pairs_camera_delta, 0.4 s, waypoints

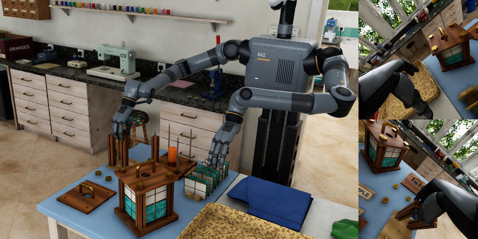R -248 74 1534, -3 93 38, -49 32 -81, 20, tips 17 28 123, 25 65 124, 6 65 124, -13 41 60. L 148 138 1251, -3 93 37, 53 -30 79, 96, tips 17 13 122, 29 -106 123, 6 -107 125, -18 -107 121. Base. Camera 824, 3 -93 -37

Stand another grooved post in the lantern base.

R: position x=+43 y=-61 z=+4 rotation rx=+0.8 ry=-17.1 rz=-6.8 grip=-15 thumb thumb_x=+2 thumb_y=+19 thumb_z=-6 index index_x=-1 index_y=-10 index_z=-3 middle middle_x=+0 middle_y=-9 middle_z=-4 ring ring_x=+0 ring_y=+1 ring_z=-3 | L: position x=+0 y=+0 z=+0 | base forward=+0 left=+0 turn_left=+0.0
